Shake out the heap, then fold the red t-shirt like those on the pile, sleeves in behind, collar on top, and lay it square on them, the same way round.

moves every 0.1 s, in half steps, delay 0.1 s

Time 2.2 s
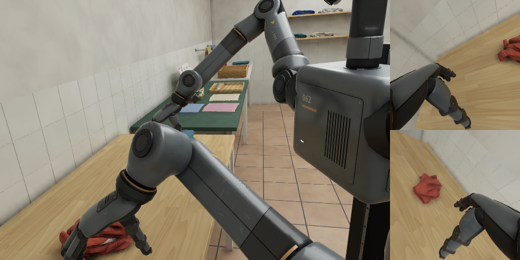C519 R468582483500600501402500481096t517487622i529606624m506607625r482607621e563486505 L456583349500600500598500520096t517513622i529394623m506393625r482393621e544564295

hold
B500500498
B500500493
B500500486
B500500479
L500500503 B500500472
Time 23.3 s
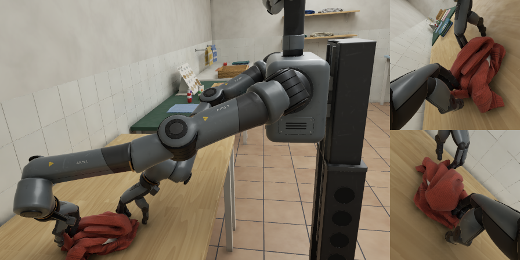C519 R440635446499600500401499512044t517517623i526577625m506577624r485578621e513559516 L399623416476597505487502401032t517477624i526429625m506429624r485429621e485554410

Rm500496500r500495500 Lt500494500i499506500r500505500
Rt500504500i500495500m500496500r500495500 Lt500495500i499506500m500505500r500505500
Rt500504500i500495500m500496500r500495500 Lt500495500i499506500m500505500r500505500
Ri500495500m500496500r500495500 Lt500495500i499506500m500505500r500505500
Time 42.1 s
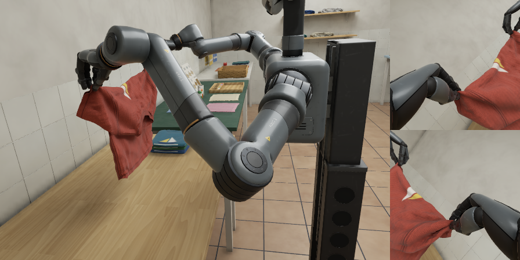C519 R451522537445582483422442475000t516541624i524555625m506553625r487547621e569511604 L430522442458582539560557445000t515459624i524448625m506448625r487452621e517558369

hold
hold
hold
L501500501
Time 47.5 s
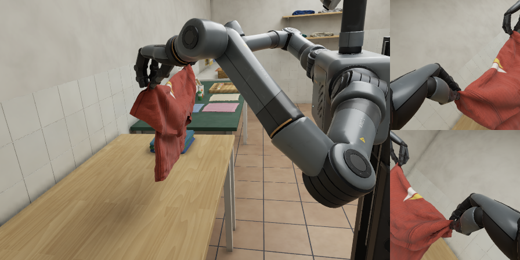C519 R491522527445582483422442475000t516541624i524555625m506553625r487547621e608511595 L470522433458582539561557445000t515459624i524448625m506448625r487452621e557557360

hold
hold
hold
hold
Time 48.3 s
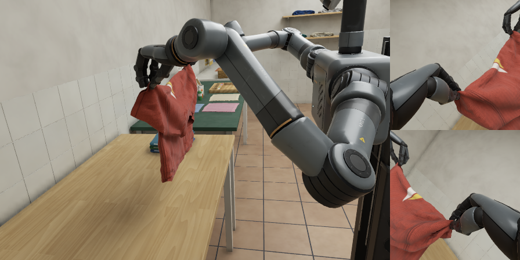C519 R491522527445582483422442475000t516541624i524555625m506553625r487547621e608511595 L470522433458582539561557445000t515459624i524448625m506448625r487452621e557557360

hold
hold
hold
hold
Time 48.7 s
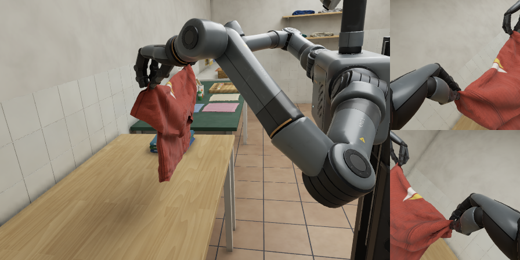C519 R491522527445582483422442475000t516541624i524555625m506553625r487547621e608511595 L470522433458582539561557445000t515459624i524448625m506448625r487452621e557557360

hold
hold
hold
hold
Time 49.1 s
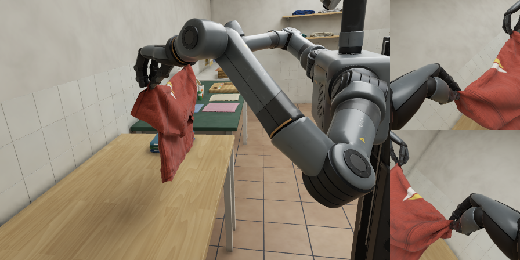C519 R491522527445582483422442475000t516541624i524555625m506553625r487547621e608511595 L470522433458582539561557445000t515459624i524448625m506448625r487452621e557557360

hold
hold
hold
hold
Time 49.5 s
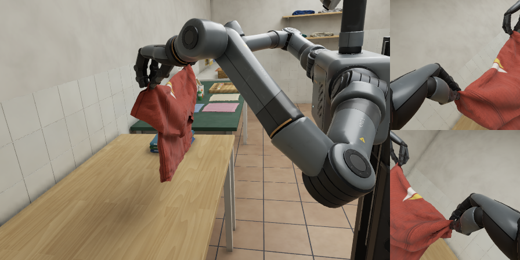C519 R491522527445582483422442475000t516541624i524555625m506553625r487547621e608511595 L470522433458582539561557445000t515459624i524448625m506448625r487452621e557557360

R511504499501498496500 L511504499497502497500
R523510502505494491500 L523510499494504495500
R536514502508490488500 L535514497490506491500
R543518503508490485500 L544518496488508489500
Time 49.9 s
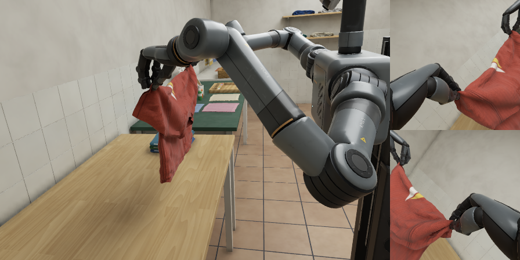C519 R493523527448584483421445473000t516541624i524555625m506553625r487547621e610510595 L472523433460584538561555443000t515459624i524448625m506448625r487452621e558557359

R546522503507488483500 L544522496487510488500
R544524502509488481500 L542526498487510488500
R540526501509488481500 L538526496487508488500
R538526499509488481500 L538526496485508487500
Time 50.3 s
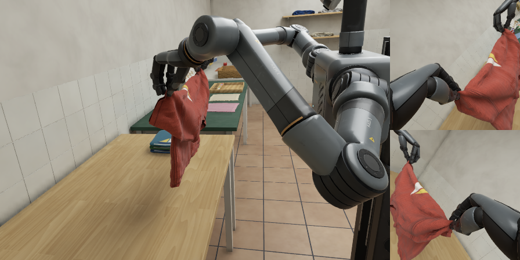C519 R503528528460590484418457463000t516541624i524555625m506553625r487547621e616509594 L482528432469590532561544434000t515459624i524448625m506448625r487452621e561557357

R538528499509488481500 L538526496485508487500
R537528498509488481500 L537528495487510488500
R535530497510488482500 L535530497487510488500
R534530495510488482500 L534532495487508488500
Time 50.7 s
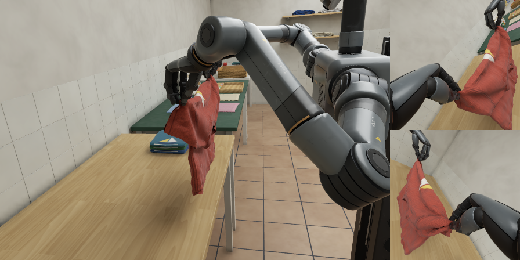C519 R511535527474596487416471454000t516541624i524555625m506553625r487547621e619508594 L490535430479595523560531426000t515459624i524448625m506447625r487452621e563556356

R531532495507488483500 L531532495487508488500
R531532495507488483500 L531532495487508488500
R532534494508488485500 L534534495490508491500
R534536492506490490500 L534534495491506492500
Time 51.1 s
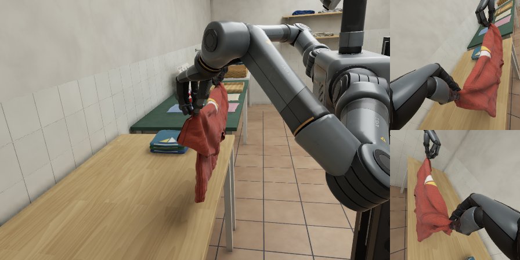C519 R519542526487599492418485445000t516541624i524555625m506553625r487547621e619508594 L497542429489598515557518420000t515459624i524448625m506447625r487452621e565556355

R535538491507490493500 L535538494493504493500
R532538491507490493500 L532538494493504493500
R524534494505492494500 L524532494493504496500
R517528496505494494500 L515528498493504496500
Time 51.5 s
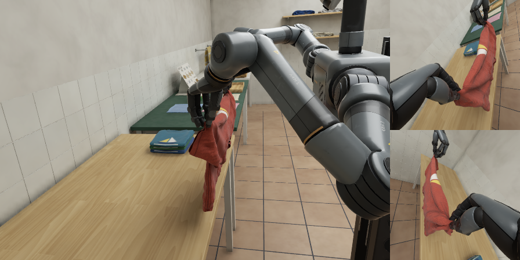C519 R526550525494600496422493438000t516541624i524555625m506553625r487547621e620508594 L505550428494599509555511417000t515459624i524448625m506447625r487452621e570560354

R511524497502494494500e492516506 L511526499494504495500
R508526497502494494500e485532511 L510526498496504496500
R507530498504496496500e487544515 L507528498497502497500
R506530500503496497500e485552514 L506530500496502496500
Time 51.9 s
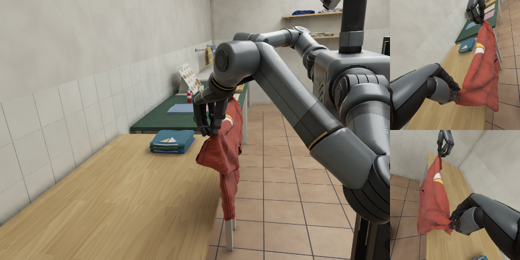C519 R529556524499600499425498434000t516541624i524555625m506553625r487547621e619512595 L508556427497600505553505415000t515459624i524448625m506447625r487452621e573562354

R505530497501496499500e478570513 L504528501
R503528497e474600514 L501526501497500500500
R501526496500496500500e461644508 L500526500497500500500e507504501
R500524500500498500500e451692486 L503526500e511506499
